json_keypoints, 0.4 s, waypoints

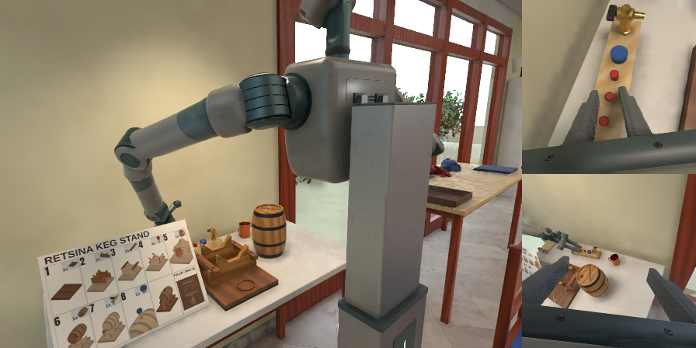R 411 -434 589, 60 54 -59, 36 -84 -40, 128. L 695 195 59, 24 -52 -82, -90 -43 0, 33. Base. Camera -463 671 636, 77 -60 -21, -62 -78 -3
{"right": {"points": [339.1, -499.1, 659.7, 384.0, -372.0, 618.5, 437.7, -496.4, 559.0]}, "left": {"points": [666.1, 257.5, 157.0, 671.6, 183.4, 59.1, 719.3, 206.1, 58.9]}, "base": [0.0, 0.0, 0.000]}

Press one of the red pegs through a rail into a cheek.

{"right": {"points": [338.5, -498.1, 660.1, 383.4, -370.9, 618.8, 437.2, -495.4, 559.5]}, "left": {"points": [666.5, 254.8, 152.8, 687.3, 187.7, 55.0, 705.4, 196.2, 55.0]}, "base": [-0.4, 0.4, 0.000]}
